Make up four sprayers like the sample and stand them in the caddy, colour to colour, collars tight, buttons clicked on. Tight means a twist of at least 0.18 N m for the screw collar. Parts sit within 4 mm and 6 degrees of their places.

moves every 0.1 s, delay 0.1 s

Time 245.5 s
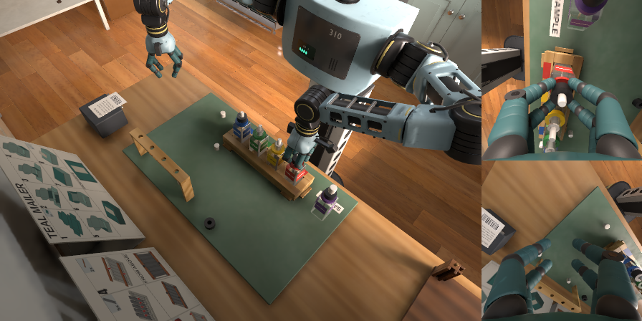C557 R442660443500600500600500503030t519477631i519523631m481523631r481477631e466614515 L543679370500600500439500421013t519514631i519485631m481485631r481515631e603599329

L501500500500538500500t500498499r500498499e499500500
L501500500500554500500t500492497i500512496m500511496r500489496
L501500500500564500500t499487494i500519491m500519491r500481491
L501500500500569500500t499485493i500522489m500522489r500479490
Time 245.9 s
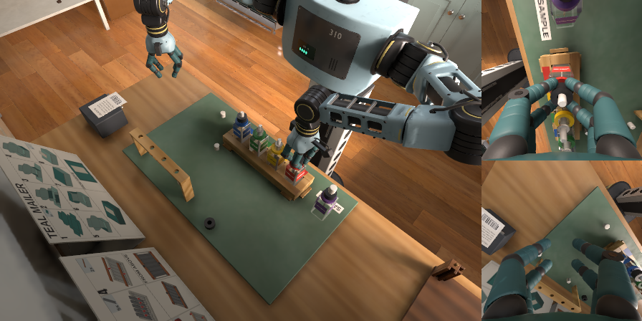C557 R442660443500600500600500503030t519477631i519523631m481523631r481477631e466614515 L543679369500600500412500452005t519511631i519489631m481488631r481511630e603599329

L501500501500571500500e499502499
L501499500500572501500t499490496i500517491m500516492r500484492
L501499500501572500500t499491496i500516492m500515493r500485493
L501499500501572500500i500515492m500514493r500486493e500501500
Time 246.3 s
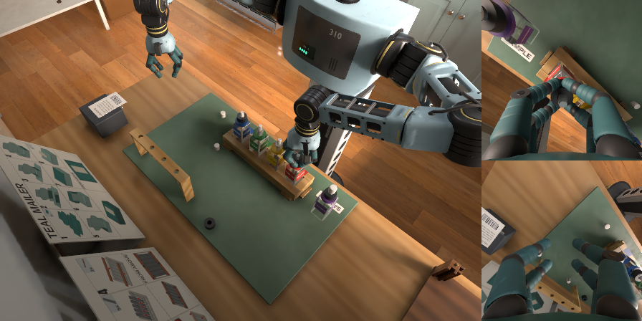C557 R442660443500600500600500503030t519477631i519523631m481523631r481477631e466613515 L543679370500600500404500527000t519507629i519492630m481492629r481509629e603600329

L502500500500572500500t499492497i500514493m500513494r500487494
L502500500500572501500t499493497i500513494m500512495r500488495
L502500500500572501500i500512494m500511495
L501500500500572500500t499494498i500512495r500489496e499501500
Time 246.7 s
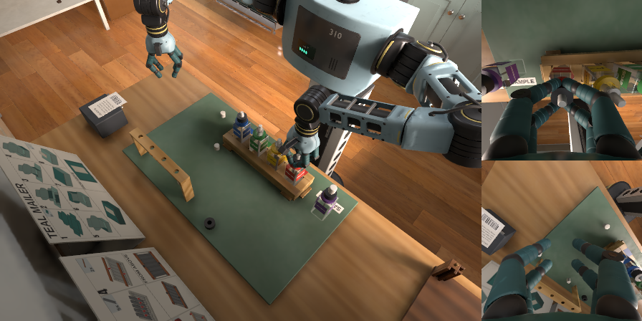C557 R442660443500600500600500503030t519477631i519523631m481523631r481477631e466613515 L543679369500600500451500587000t519508630i519491630m481491630r481509630e603601329

L501500500500573500500i500511496m500510496r500490496
L500500500500573500500t499495498i500510496m500509496r500491496
L501500501501572500500i500509496m500508497
L501500500501572500500t499496499i500508497m500507498r500493498e500502500
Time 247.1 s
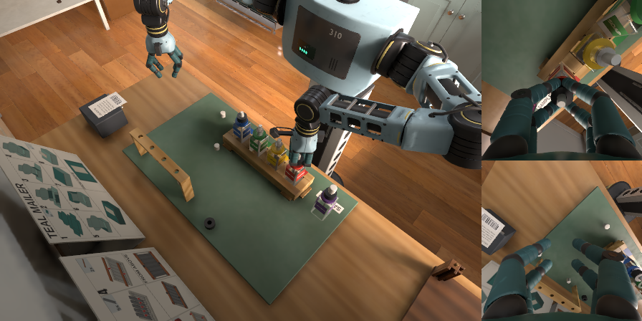C557 R442660443500600500600500503030t519477631i519523631m481523631r481477631e466614515 L543679370500600500528500596001t519508630i519491631m481491630r481509630e603602328

L501500500501572500500t499497499i500506497m500505498r500495498
L501500500500572500500t499498499m500505498
L501500501500572500500t499499500i500504499m500503499r500497499e500500499
L501500500500572500500i500503499m500502499r500498499
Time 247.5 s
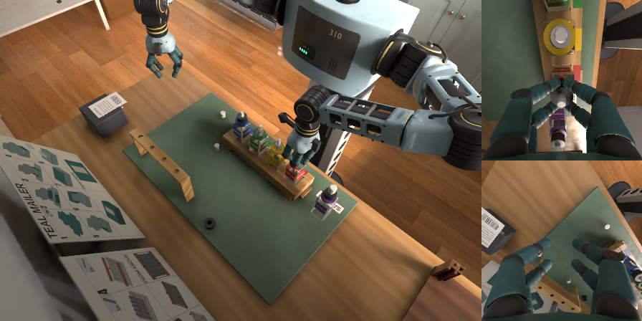C557 R442660443500600500600500503030t519477631i519523631m481523631r481477631e466614515 L543680369500600500588500548002t519509630i519490631m481491630r481510630e603603328

L501500500501568500500t499499500
L501500500501561500500t499500500i500502499m500501500r500498500
L501500500500546500500r500499500
L501500500500528500500i500501499m500501500
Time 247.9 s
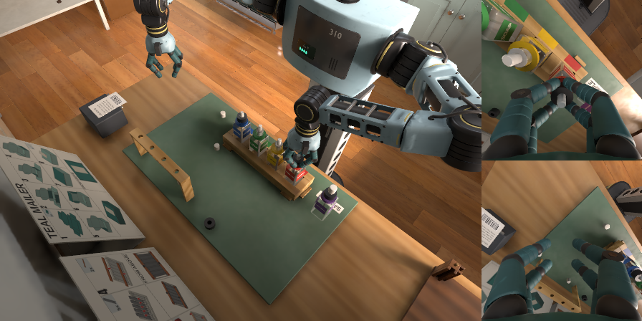C557 R442660443500600500600500503030t519477631i519523631m481523631r481477631e466613515 L543680370500600500599500485003t519509631i519490631m481490631r481510630e603603328

Lt499500500
Li500501500m500500499
Lr500499500
Lr500500501
